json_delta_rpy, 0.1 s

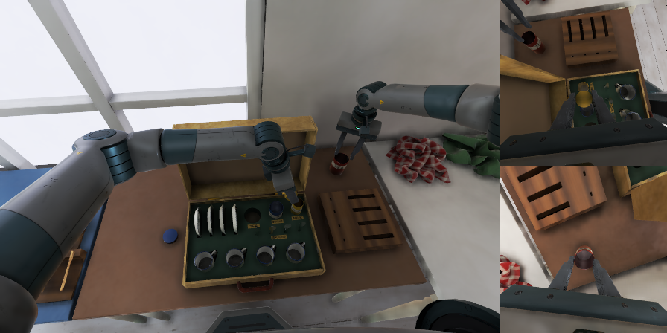R 680 -420 111, 0 0 -100, 50 87 0, 46. L 498 -174 163, 0 -35 -94, -100 -1 1, 39. Base. Head -5 53. Camera 131 -10 802, 60 -5 -80, -9 -100 0

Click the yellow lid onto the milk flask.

{"left": {"position": {"x": -0.2, "y": -4.4, "z": -5.2}, "grip": 0.23}}
